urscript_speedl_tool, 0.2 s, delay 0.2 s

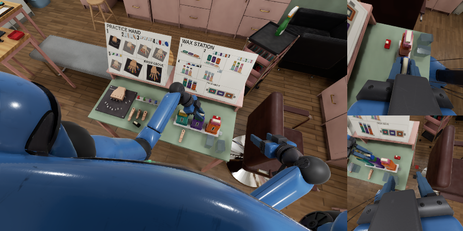R 371 601 200, -5 75 67, 100 0 7, 60. L 152 736 376, 61 76 -20, -31 0 -95, 25. Base. Camera 902, 0 89 45, 100 0 0

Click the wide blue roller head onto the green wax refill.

speedl(in_tool([0.000, 0.000, 0.000, 0.00, 0.00, 0.00]), a=5) # right
rq_move(94) # right
speedl(in_tool([0.001, -0.002, 0.000, -0.01, -0.02, 0.00]), a=5) # left
rq_move(147) # left
set_base([0.000, 0.000, 0.00])
